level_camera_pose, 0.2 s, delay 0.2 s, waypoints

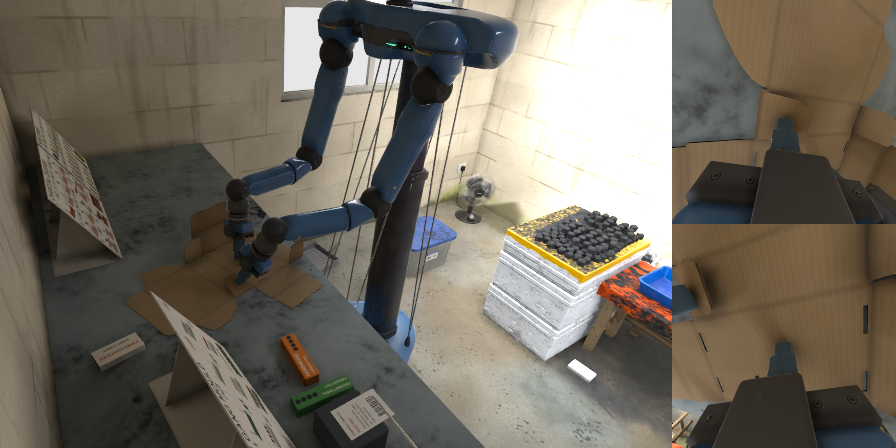R -257 882 1197, 3 97 -24, -78 17 60, 0. L -224 868 1058, -47 88 9, -72 -43 54, 0. Base. Camera 1739, 4 52 85, 100 -8 0
R436721549503597476422517560000 L444717514453588509428457554000 B500500500

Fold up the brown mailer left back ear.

R436724549503597476422517560000 L449707512463593502425469558000
